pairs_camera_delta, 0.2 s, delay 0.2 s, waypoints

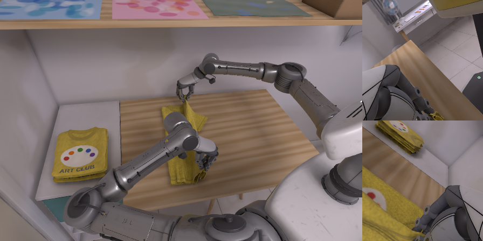R 16 -114 1119, -9 69 71, -99 4 -16, 0, tips 17 39 135, 26 54 135, 8 55 137, -11 52 131. L 89 176 823, -4 76 65, -99 7 -13, 0, tips 17 -41 135, 25 -56 136, 5 -55 135, -11 -51 132. Base. Camera 1557, 7 -72 -69

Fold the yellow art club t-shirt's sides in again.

R: position x=-44 y=-32 z=-41 rotation rx=+0.1 ry=-0.1 rz=+0.1 thumb thumb_x=+5 thumb_y=+34 thumb_z=-15 index index_x=-5 index_y=-16 index_z=-8 middle middle_x=-2 middle_y=-11 middle_z=-6 ring ring_x=+0 ring_y=+1 ring_z=+0 | L: position x=-43 y=-32 z=-41 rotation rx=+2.4 ry=-0.3 rz=+0.6 thumb thumb_x=+4 thumb_y=-33 thumb_z=-16 index index_x=-5 index_y=+21 index_z=-9 middle middle_x=+0 middle_y=+9 middle_z=-5 ring ring_x=+0 ring_y=+0 ring_z=+0 | base forward=+0 left=+0 turn_left=+0.0
